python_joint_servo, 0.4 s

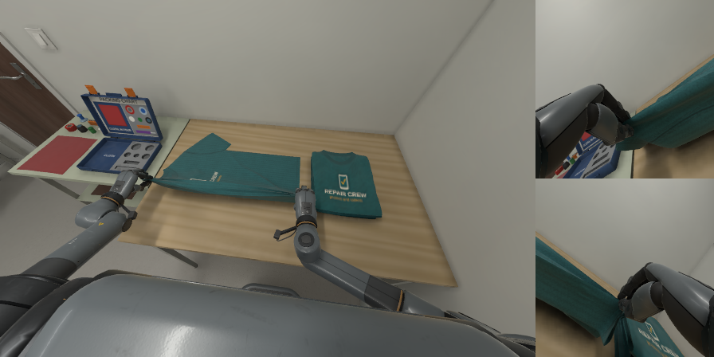R joints 4 37 -63 102 -66 -60 105, 481 -70 918, 66 0 -75, 75 0 66, 0, tips 18 45 120, 24 58 125, 6 56 125, -13 51 121. L joints -25 58 -8 88 43 20 13, 487 553 918, 66 0 -75, -75 1 -66, 1, tips 16 -35 124, 24 -52 125, 6 -53 126, -13 -48 122. Torso joints 775. Base. Head 7 54. Camera 123 9 1520, 58 7 -81, 12 -99 0
right.servo_j([0.076, 0.642, -1.105, 1.787, -1.153, -1.050, 1.826])
right.gripper.move(0.000)
right.move_thumb(0.018, 0.045, 0.120)
right.move_index(0.024, 0.058, 0.125)
right.move_middle(0.006, 0.056, 0.125)
right.move_ring(-0.013, 0.051, 0.121)
left.servo_j([-0.428, 1.007, -0.135, 1.543, 0.751, 0.344, 0.229])
left.gripper.move(0.001)
left.move_thumb(0.016, -0.035, 0.124)
left.move_index(0.024, -0.052, 0.125)
left.move_middle(0.006, -0.053, 0.126)
left.move_ring(-0.013, -0.048, 0.122)
torso.move(0.775)
base.move(0.000, 0.000, 0.000)
head.move(0.122, 0.950)

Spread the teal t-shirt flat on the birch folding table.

right.servo_j([0.044, 0.636, -1.137, 1.739, -1.244, -1.071, 1.911])
right.move_thumb(0.021, 0.067, 0.108)
right.move_index(0.023, 0.038, 0.116)
right.move_middle(0.006, 0.046, 0.120)
left.servo_j([-0.453, 0.975, -0.154, 1.511, 0.739, 0.415, 0.212])
left.gripper.move(0.000)
left.move_thumb(0.021, -0.071, 0.107)
left.move_index(0.022, -0.029, 0.114)
left.move_middle(0.006, -0.040, 0.119)
left.move_ring(-0.013, -0.048, 0.121)
